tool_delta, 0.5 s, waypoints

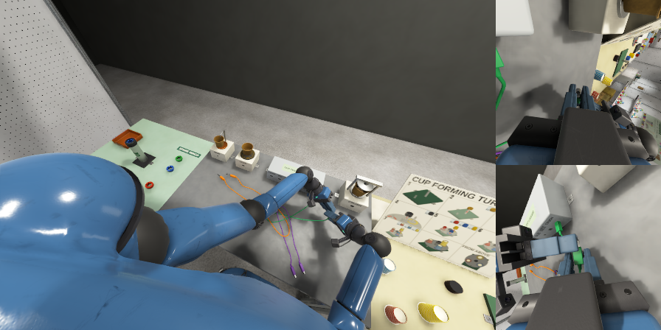R 375 737 295, -21 68 71, 63 64 -43, 23. L 387 732 323, 63 64 -44, 52 -77 -37, 12. Base. Camera 815, 0 78 63, 100 0 0

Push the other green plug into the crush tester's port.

R500500500500500500477 L500500500499500500518 B500500500
